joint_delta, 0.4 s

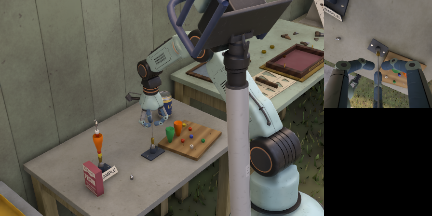R joints 1 35 88 0 50 81, 548 -12 146, 0 0 -100, 12 -99 0, 18, tips 0 -17 132, 15 9 133, -15 8 133. Torso joints 287. Base. Camera -591 917 1119, 65 -56 -52, -66 -75 -2

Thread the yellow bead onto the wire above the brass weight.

R501462481500557500508t500496500i504502500m496502500
